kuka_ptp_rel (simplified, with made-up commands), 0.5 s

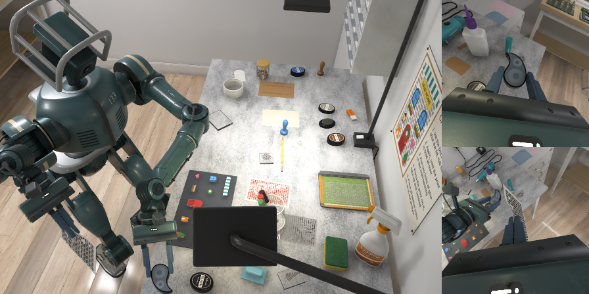R joints 123 74 -84 126 84 -87 -128, 435 -299 304, 70 0 -71, 0 -100 0, 0. L joints 91 -3 -89 70 -128 48 48, 595 -197 155, 63 -53 -57, -64 -77 0, 46. Torso joints 269. Base. Camera 1010 -406 1086, -46 50 -73, 75 66 -2

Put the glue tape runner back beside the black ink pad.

R: GRIP(0.4)
L: PTP_REL {A1 -9.76, A2 -0.62, A3 -4.36, A4 -2.66, A5 -11.49, A6 -6.28, A7 5.19}
L: GRIP(36.7)
